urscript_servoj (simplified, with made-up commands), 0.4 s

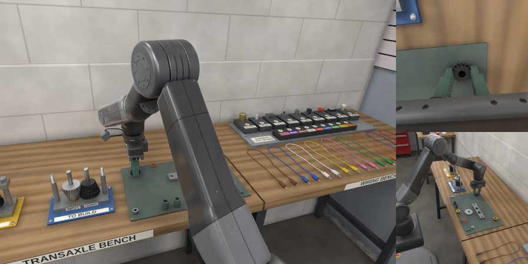R joints -16 48 68 0 63 -72, 645 99 15, 0 0 -100, 100 -3 0, 30. Torso joints 429. Base. Camera -138 215 564, 82 -36 -45, -38 -92 6
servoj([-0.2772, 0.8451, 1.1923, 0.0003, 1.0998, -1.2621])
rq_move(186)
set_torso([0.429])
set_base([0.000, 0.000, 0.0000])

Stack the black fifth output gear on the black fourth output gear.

servoj([-0.2777, 0.8292, 1.1860, 0.0002, 1.1203, -1.2617])
rq_move(209)
